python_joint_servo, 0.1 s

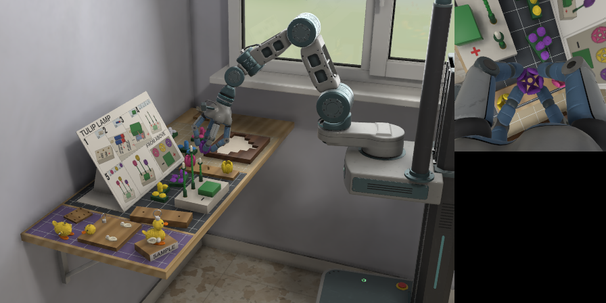R joints -5 8 18 115 -20 25 80, 658 104 133, 34 30 -89, 37 -92 -17, 36, tips 0 -27 157, 28 0 157, 0 28 158, -27 0 157. Torso joints 584. Base. Camera 56 1842 967, 26 -87 -42, -96 -28 -2
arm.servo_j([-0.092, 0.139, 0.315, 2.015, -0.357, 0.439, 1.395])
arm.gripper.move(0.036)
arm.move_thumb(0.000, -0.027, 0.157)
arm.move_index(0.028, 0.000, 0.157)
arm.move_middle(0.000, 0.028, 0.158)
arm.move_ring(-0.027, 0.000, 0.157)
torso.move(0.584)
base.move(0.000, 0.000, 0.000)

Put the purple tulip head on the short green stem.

arm.servo_j([-0.137, 0.126, 0.267, 1.963, -0.383, 0.530, 1.507])
arm.gripper.move(0.021)
arm.move_thumb(0.000, -0.019, 0.155)
arm.move_index(0.018, 0.000, 0.153)
arm.move_middle(0.000, 0.014, 0.152)
arm.move_ring(-0.016, 0.000, 0.153)
